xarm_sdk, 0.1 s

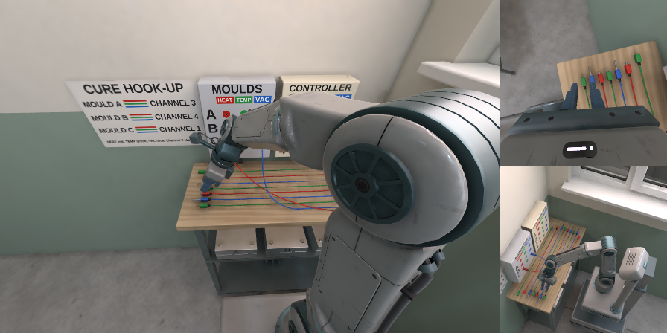R 419 262 112, 7 49 -87, 99 -15 -1, 22. Base. Camera 7 146 539, 76 -4 -65, -6 -100 0
arm.set_servo_cartesian([419.0, 261.9, 112.0, -179.5, -29.6, 81.0])
arm.set_gripper_position(168)
base.move(0.0, 0.0, 0.0)

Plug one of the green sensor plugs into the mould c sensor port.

arm.set_servo_cartesian([418.3, 270.0, 69.8, -179.4, -30.1, 88.5])
base.move(-0.1, 0.0, 0.0)
